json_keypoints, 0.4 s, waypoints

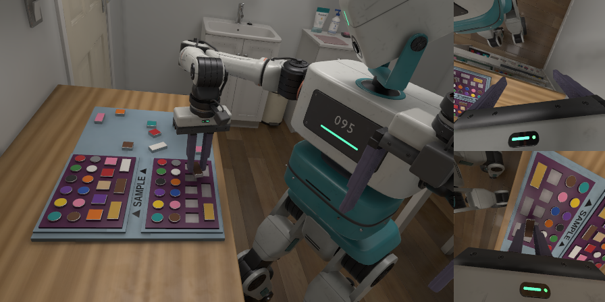R 350 -228 63, 0 -1 -100, 97 -23 0, 23. L 320 220 264, 0 0 -100, 0 100 0, 128. Base. Camera 690 287 562, -53 -62 -58, -82 55 15
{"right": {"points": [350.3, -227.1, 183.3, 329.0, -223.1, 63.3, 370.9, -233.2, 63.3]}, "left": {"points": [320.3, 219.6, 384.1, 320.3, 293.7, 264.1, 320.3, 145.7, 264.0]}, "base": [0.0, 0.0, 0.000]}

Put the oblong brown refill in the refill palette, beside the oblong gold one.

{"right": {"points": [347.9, -176.0, 170.5, 331.9, -167.7, 50.6, 363.4, -183.2, 50.5]}, "left": {"points": [320.5, 220.0, 383.9, 320.5, 293.9, 263.8, 320.5, 145.9, 263.9]}}
